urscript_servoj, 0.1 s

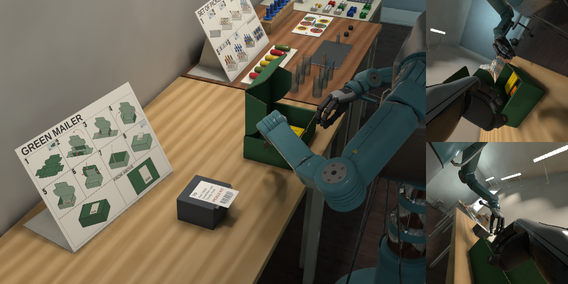R joints 1 41 -40 127 67 -20 -39, 321 -22 952, 29 60 -75, 33 67 67, 15, tips 15 32 124, 21 61 125, 4 62 125. L joints 31 60 -43 115 93 -40 -65, 431 169 970, 39 -25 -89, -4 96 -29, 21, tips 15 -29 125, 21 -65 126, 4 -65 126. Torso joints 372. Base. Camera -57 1515 1912, 37 -75 -55, -90 -44 0
servoj([0.0251, 0.7144, -0.6904, 2.2088, 1.1644, -0.3559, -0.6835]) # right
rq_move(216) # right
set_thumb([0.015, 0.032, 0.124]) # right
set_index([0.021, 0.061, 0.125]) # right
set_middle([0.004, 0.062, 0.125]) # right
servoj([0.5448, 1.0402, -0.7500, 2.0089, 1.6153, -0.6988, -1.1261]) # left
rq_move(199) # left
set_thumb([0.015, -0.029, 0.125]) # left
set_index([0.021, -0.065, 0.126]) # left
set_middle([0.004, -0.065, 0.126]) # left
set_torso([0.372])
set_base([0.000, 0.000, 0.0000])

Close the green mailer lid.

servoj([0.0182, 0.6470, -0.6997, 2.1716, 1.0905, -0.3796, -0.6662]) # right
rq_move(214) # right
set_thumb([0.015, 0.031, 0.125]) # right
set_index([0.021, 0.062, 0.126]) # right
servoj([0.5992, 1.0061, -0.7106, 1.8710, 1.8440, -0.8482, -1.2046]) # left
rq_move(198) # left
set_base([0.000, 0.000, -0.0001])
